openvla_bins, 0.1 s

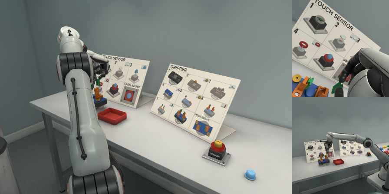R -271 -94 1160, 7 91 40, 68 -34 65, 5, tips 24 46 154, 25 83 157, 9 62 95, -14 59 85, -31 57 77. Base. Camera 521, -1 -93 -37

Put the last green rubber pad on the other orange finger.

126 128 130 128 125 127 0 128 128 128 128 128 128 128 128 128 128 128 128 128 128 128 128 128 128
